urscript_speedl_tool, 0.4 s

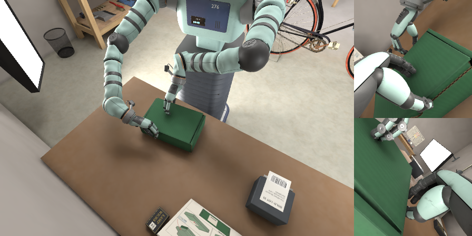R -132 695 386, 35 90 -26, 83 -43 -36, 14, tips 12 26 104, 18 53 106, 4 53 106. L -58 667 512, -3 100 -7, 42 8 90, 56, tips 14 -6 105, 17 -73 105, 3 -76 105. Base. Camera 761, -4 83 56, 100 5 0

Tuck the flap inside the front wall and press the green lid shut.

speedl(in_tool([0.001, 0.001, -0.001, 0.00, 0.00, 0.00]), a=5) # right
rq_move(210) # right
set_thumb([0.000, 0.000, 0.000]) # right
set_index([0.000, 0.000, 0.000]) # right
set_middle([0.000, 0.000, 0.000]) # right
speedl(in_tool([0.000, 0.008, 0.032, -0.17, 0.00, 0.00]), a=5) # left
rq_move(74) # left
set_thumb([-0.002, 0.006, -0.002]) # left
set_index([0.000, -0.008, 0.000]) # left
set_middle([0.002, -0.001, 0.000]) # left
set_base([0.000, 0.000, 0.000])
